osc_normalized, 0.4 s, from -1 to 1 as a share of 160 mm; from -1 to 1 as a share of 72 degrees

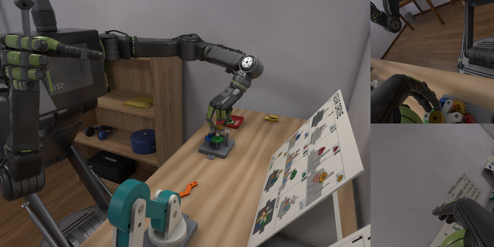R 538 -248 428, 95 32 -2, 32 -92 23, 96, tips 15 -12 123, 21 106 124, 4 106 125, -13 107 122, -28 104 102. L 508 283 100, 0 0 -100, 51 86 0, 32, tips 15 -23 124, 24 -70 125, 6 -71 125, -10 -43 58, -22 -42 53. Base. Camera 878 -458 491, -52 74 -43, 82 57 -1

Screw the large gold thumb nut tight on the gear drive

[-0.001, 0.004, 0.001, 0.000, 0.000, 0.000, -1.00, 0.000, 0.000, 0.000, 0.000, 0.000, 0.000, 0.000, 0.000, 0.000, 0.000, 0.000, 0.000, 0.000, 0.000, 0.000, -0.007, 0.006, 0.003, 0.002, -0.001, 0.574, 0.25, 0.000, 0.000, 0.000, -0.006, 0.003, 0.000, 0.000, 0.006, 0.002, 0.001, 0.013, 0.026, 0.004, 0.011, 0.017, 0.000, 0.000, 0.000]
